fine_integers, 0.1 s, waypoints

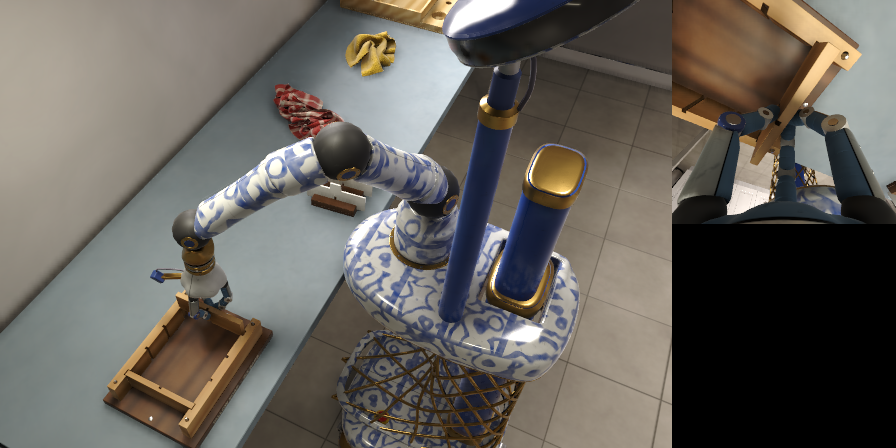R 401 367 99, 0 5 -100, -1 -100 -5, 6, tips 0 -13 146, 6 8 143, -4 8 143. Base. Camera -184 900 1232, 30 -58 -76, -89 -46 -1
40054,36708,9865,-30930,152,-41,577,0,-1307,14643,626,817,14306,-425,826,14327,0,0,0

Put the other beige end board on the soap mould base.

40011,36680,9348,-30892,-178,58,2180,0,1396,12891,-1635,-986,12269,1960,-1083,12032,6,10,0
